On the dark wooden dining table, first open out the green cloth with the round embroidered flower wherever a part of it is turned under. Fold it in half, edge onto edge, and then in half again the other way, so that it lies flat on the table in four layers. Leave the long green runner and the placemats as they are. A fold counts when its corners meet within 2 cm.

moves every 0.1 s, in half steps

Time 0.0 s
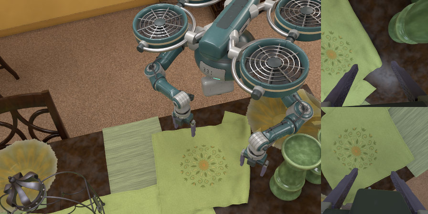C554 R491826443500600500418500557080e463775490 L559833393500600500582500443080e605779425

hold
R502500500
R508502501501502494500
R520506503500504488500
R534508505501508480500e495506505
R550508505502514470500e493508509
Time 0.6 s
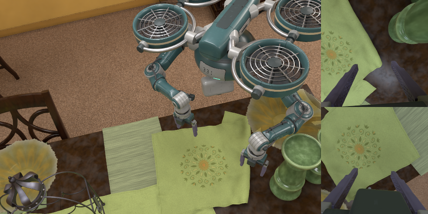C554 R495827443508600500420506559080e463776491 L559833393500600500582500443080e605779425

R562504507504518460500e490510511
R575500509505524452500e488514514
R584490508508530445500e485514518
R590476505513536437500e484520524
R591460497517542430500e484522524
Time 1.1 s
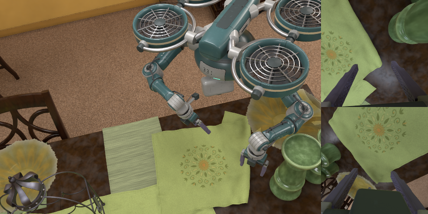C554 R514826445549587499444532577080e460779495 L559833393500600500582500443080e605779425

R586442491523550425500e484524528
R574424479530558420500e483526532
R554410464537564415500e483524534
R528404448546568412500e484526536
R494408432554572411500e486528538
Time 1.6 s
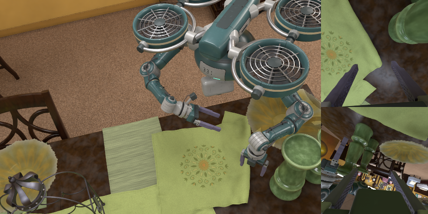C554 R530806438590538479514521597080e456785503 L559833393500600500582500443080e605779425

R459418421560576408500e486528542
R422438412569578405500e485526546
R388468408575580406500e487524547
R363506415579580407500e489522547
R344546432583580405500e489520549
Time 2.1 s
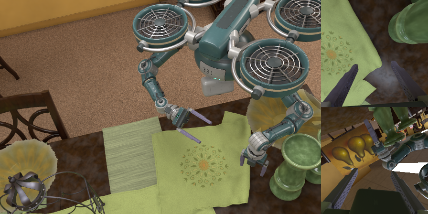C554 R509794417569497428554436554080e452791513 L559833393500600500582500443080e605779425

R337588455585580407500e491518549
R333618483586580410500
R336642516586580412500
R351656549583580415500
R379660581581578421500e495506544
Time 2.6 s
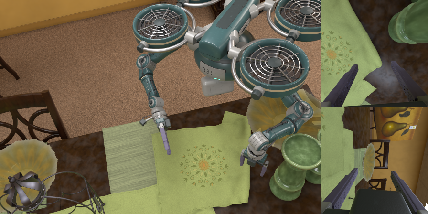C554 R469824415515531406490406468080e450793525 L559833393500600500582500443080e605779425

R394648601578578427500e496504540
R410624614571576434500e495498536
R427604621564574439500
R451586622556568448500
R470570617552560453500
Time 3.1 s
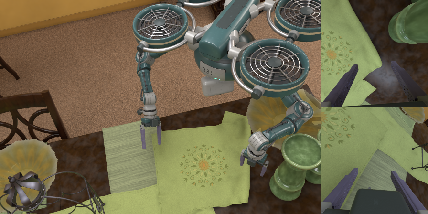C554 R448855444494579438419461457080e448793535 L559833393500600500582500443080e605779425

R486552605546552460500
R496538592539544467500
R502526579532536474500
R505516563525526480500
R503510545518518485500
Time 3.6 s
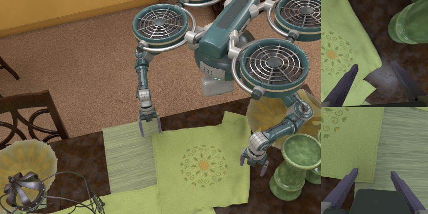C554 R447864467501595468401496484080e447791539 L559833393500600500582500443080e605779425

R502506525511510492500
hold
R500500500502502500500
hold
hold
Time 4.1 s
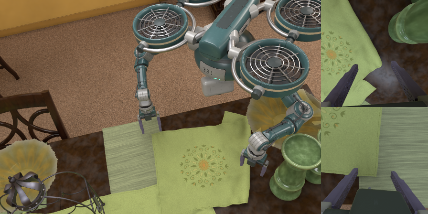C554 R447865470503596473401501490080e447790539 L559833393500600500582500443080e605779425

R500500500
R500510500500500500460
R500530500500500500460
R500548500500502500460
R500554500
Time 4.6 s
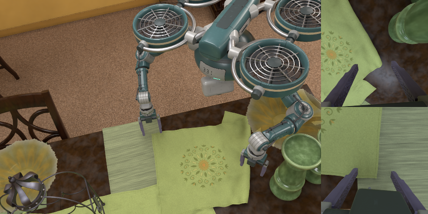C554 R447872470503596473400501490075e448793538 L559833393500600500582500443080e605779425

R500546500
R500532502500500500460
R500522502500500500466
R500518500
R500514498
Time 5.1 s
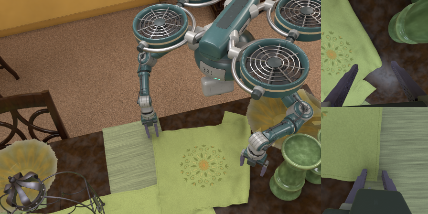C554 R447879470504596473400501490030e451797536 L559833393500600500582500443080e605779425

R500508500
hold
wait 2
R500502500
R500504500
hold
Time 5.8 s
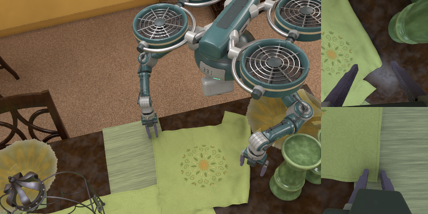C554 R447880470503596473400501490028e451797536 L559833393500600500582500443080e605779425

R500502500
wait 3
R500502500
R500504500
R500504500
hold
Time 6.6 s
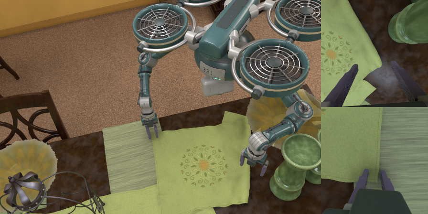C554 R447881470504596473400501490028e451797535 L559833393500600500582500443080e605779425

hold
R504502501500500502493
R506502501500500502486
R510502501
R510504501500500500483
R510504501
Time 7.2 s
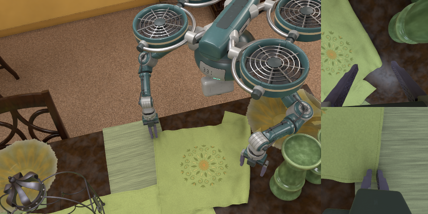C554 R448881470503596472400500491008e451798536 L559833393500600500582500443080e605779425

R512502502
R514502502500500498495
R512502502
hold
hold
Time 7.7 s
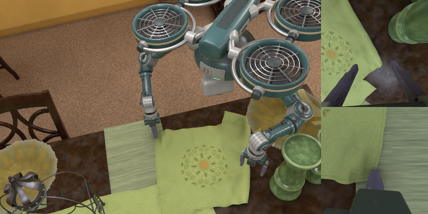C554 R450881470503596472400501491000e451798536 L559833393500600500582500443080e605779425

hold
R502494500500500500536
R504484501
R504478501
R504482501
R502488498
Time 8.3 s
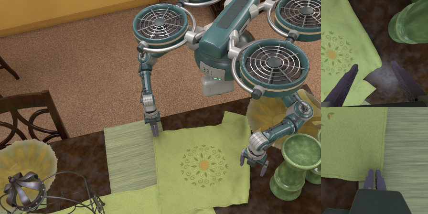C554 R451877471503596472400501491009e451796538 L559833393500600500582500443080e605779425

hold
R500500500
hold
hold
hold
hold
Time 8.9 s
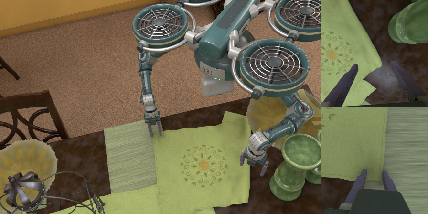C554 R451877471503596472400501491036e451796538 L559833393500600500582500443080e605779425

R491508493
R486516488502500502500
R487518490
R494518497
hold
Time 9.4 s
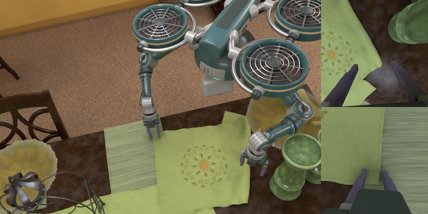C554 R449881469502596473400500491036e452798535 L559833393500600500582500443080e605779425

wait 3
R500504500
hold
hold
R500504500500500500491
R498504500500500500482
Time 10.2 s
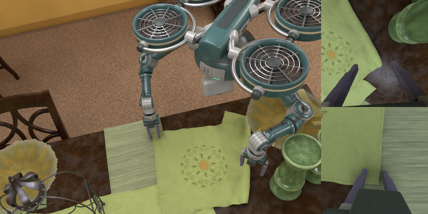C554 R449881469503596473400500491036e452798535 L559833393500600500582500443080e605779425

hold
R496504499500500502476
R494504501
R494504501500500502492
R494504501500500502495
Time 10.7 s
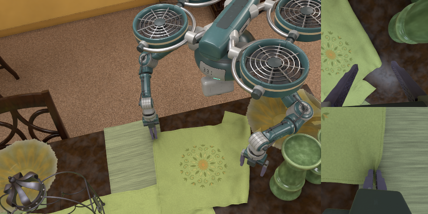C554 R448881469503596473400500491003e452798535 L559833393500600500582500443080e605779425

hold
R498504502
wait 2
R500494510500504500500
R505488519502506500500
R515488533500506500500
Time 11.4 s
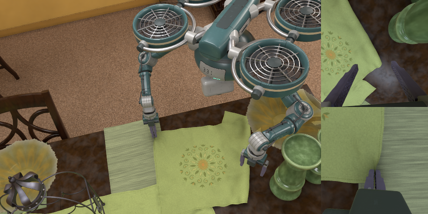C554 R448880471502596473400500493002e451797537 L559833393500600500582500443080e605779425

R522494542500506500500
R523500546
R519500537500504500500
R509500522
R503500507
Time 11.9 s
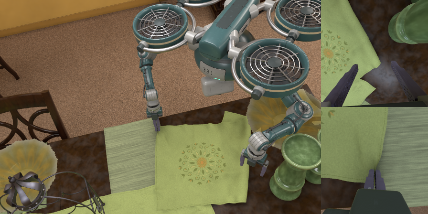C554 R453879480501596472400500497002e451795545 L559833393500600500582500443080e605779425

hold
hold
hold
R513500520502504500500
R528500541502510500500
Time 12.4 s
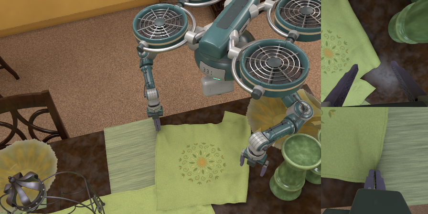C554 R455879482500596473400500498002e451795546 L559833393500600500582500443080e605779425

R546500559500516500500
R555500565500518500500
R563498566500520500500
R565500564498524500500
R570500559498526500500
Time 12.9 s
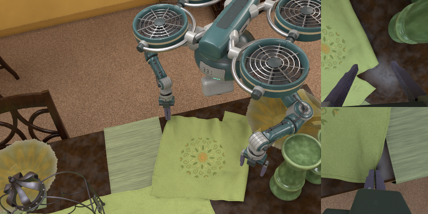C554 R469879498495596472401499516003e453793558 L559833393500600500582500443080e605779425

R573502553498526500500
R578502544498526500500
R581502538498528500500
R586502531496528501500
R588502523496528501500
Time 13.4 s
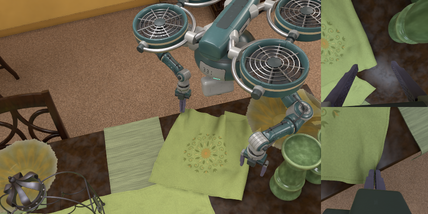C554 R490879508488595472408500539003e462800564 L559833393500600500582500443080e605779425

R589504513498528502500e568558502
R590504503498526502500
R590504493498524502500
R587502489498524502500
R573500487498520502500
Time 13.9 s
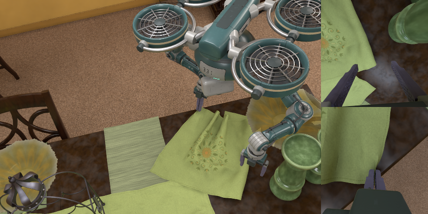C554 R510880508481594473418500557003e483814563 L559833393500600500582500443080e605779425

R552500488498514502500
R527502492
hold
R500500500
hold
hold
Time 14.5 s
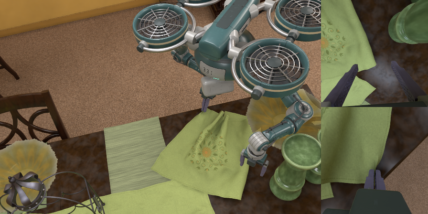C554 R518880507478594474422500562003e492817562 L559833393500600500582500443080e605779425

hold
hold
hold
hold
hold
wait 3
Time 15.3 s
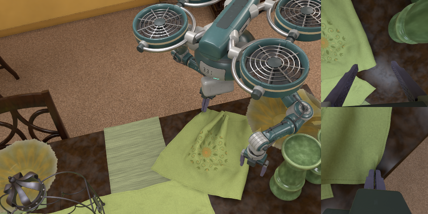C554 R517880507479594474422500562003e492817562 L559833393500600500582500443080e605779425

R509500493500504500500 L491502519498502502492
R518500489500508500500 L480504539495504503479
R527502484500510498500 L473508561495508503500
R529502484500512498500 L469512572495508505470
R526502486500510500500 L470514580495508505500
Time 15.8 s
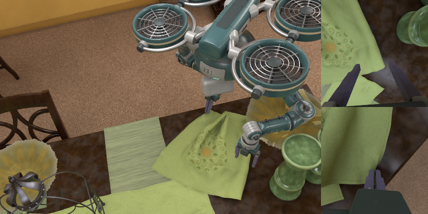C554 R523880503477594476427500568003e498819559 L553835406497600495579500439065e607780426

R524500487500508500500 L471516583495506503471
R520500489500508500500e520508485 L475518583497506504500
R517502492500508500500e516506486 L480518580497506504485
R513502496 L486516567497504504500
R509500497498504500500 L491512549
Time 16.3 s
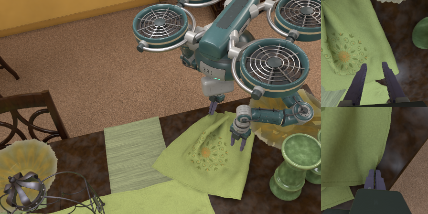C554 R527880501476594477431500572003e503821556 L548839425494599492576500435036e607784428

L494508527500502502500
hold
R500500500
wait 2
R500500500500500500515
hold
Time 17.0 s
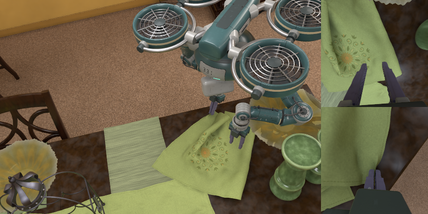C554 R527880501475594476431500573003e504821556 L547839427493599492576500435036e607785428

hold
hold
hold
hold
R500500500500500500518
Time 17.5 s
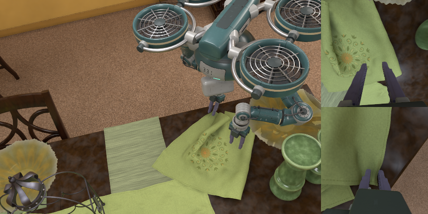C554 R527880501475594476431500573018e504821556 L547839427493599492576500435036e607785428

hold
hold
hold
R502496500
R503484505
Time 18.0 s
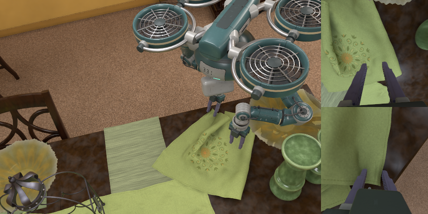C554 R527880501475594476432500573036e504821556 L547839427493599492576500435036e607785428

R509470507
R512456512
R514448514
R512448512e524492516
R511458510e528490518
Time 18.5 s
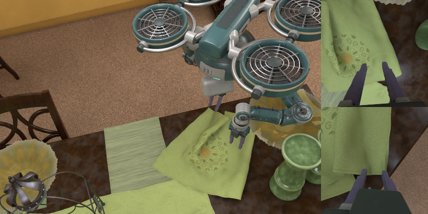C554 R530869504476594476431501573036e507819559 L547839427493599492576500435036e607785428

R507476505e521492511
hold
L500500500
hold
R498500500
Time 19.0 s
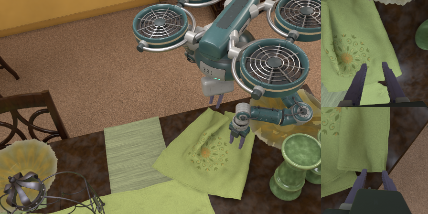C554 R531866505475594476431500573036e510818560 L547839427493599492576500435036e607785428

R482500499498496502500 L493510507
R460502498493488505500 L483524516501502504500
R428504493488476510500 L467542529500502510500
R405504488486464514500 L458554540498504514500
R390502478491454521500 L450558553498504516500
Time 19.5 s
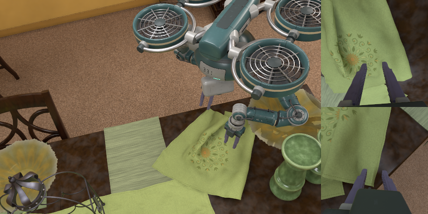C554 R515867503474590464419500558036e495817564 L541849434486599492574505433036e604791429

R386502467500448526500 L446558561497504518500
R394502454512442528500e398480467 L450550565497504520500
R403500447520438525500e404480451 L451540568499504522500
R417500445525438522500e418478443 L456528566503504523500
R427500445528438518500e432478443 L462520565507504521500
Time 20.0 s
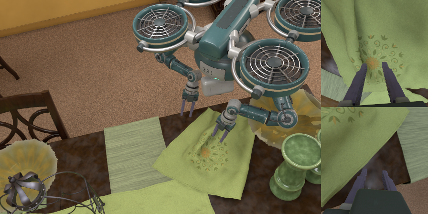C554 R492867492474589462403478514036e470811556 L529859449470595491571516431036e600803436

R435500446526434518500 L468516564509506520500
R441500447522432517500 L470514562511506520500
R445500449519432519500 L474514563510504518500
R449500448519434521500 L479512562508502517500
R451500446519432521500 L483512560506502517500e502520527
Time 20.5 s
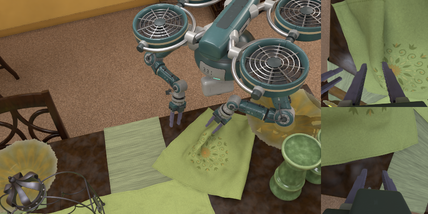C554 R477867478480592466418465454036e457804543 L522862465455589500564532430036e600809443

R456500445517432523500 L485512558504502517500
R458500445515432524500 L488514555500502514500
R460500445514432526500 L492514555494500511500
R462502444514432526500 L494512554491500509500
R462502444514434526500 L496512552491498509500
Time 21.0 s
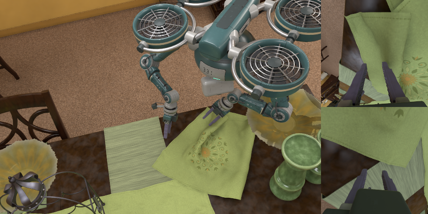C554 R465867463479592468473463411036e453800531 L519866481444583498559538429036e600815453

R464504444514434526500 L499512550491498507500
R466504444514432526500 L502512551491498503500
R466506444514432526500 L502512551494500501500
R466506444514434526500 L503512549494500499500
R468506443517434525500 L505514549492498487500
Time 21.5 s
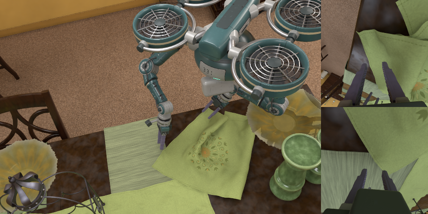C554 R456869448477592467535476409036e453795519 L519869494443582492559534427036e599820466

R472508445517434523500 L507514550488496470497
R473510447517434521500 L507512548486494459500
R475512450517436521500 L509510546485494453500e415510580
R480510459514448516500 L509506538488496460500
R485508467510462514500 L506502527491496468500
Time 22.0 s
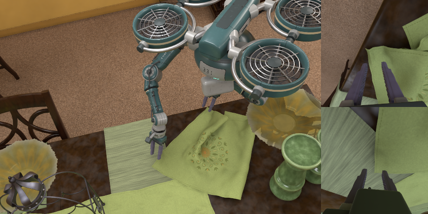C554 R451871436479593469576496435036e458792505 L521872504471594480569505428033e583824484

R492504483507478507500 L506502515495498481500
R497502493
hold
R500500500
hold
R501504496498500502500 L498504502502498500500
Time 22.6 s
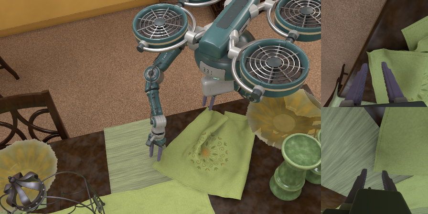C554 R450872434479593470582500443036e460792502 L522872506479595477569498428033e579823488

R504516488495502503500 L490518502502496498500
R509526483495502503500 L485530504505494497500
R508528485495502503500 L488530502505494497500
R503524490 L496524501
R500520498 L500518502
